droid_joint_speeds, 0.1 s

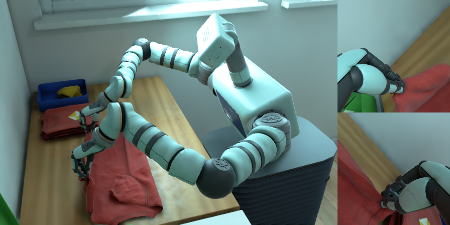R joints 112 66 -82 109 71 -81 103, 676 -144 832, 24 -1 -97, 97 0 24, 0, tips 15 31 105, 21 41 105, 7 41 107. L joints 109 62 -62 93 92 -94 85, 699 164 898, 7 0 -100, -100 0 -7, 0, tips 11 -36 105, 17 -40 105, 1 -43 107. Torso joints 64. Base. Camera 677 906 1536, -24 -81 -53, -96 29 0

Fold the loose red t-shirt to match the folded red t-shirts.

[-0.04, 0.03, 0.01, 0.04, -0.07, 0.04, 0.01, 1.00, 0.000, 0.000, 0.000, 0.000, 0.000, 0.000, 0.000, 0.000, 0.000, 0.01, 0.07, 0.00, 0.14, 0.05, -0.05, 0.10, 1.00, 0.000, 0.000, 0.000, 0.000, 0.000, 0.000, 0.000, 0.000, 0.000, 0.000, 0.000, 0.000, 0.00]
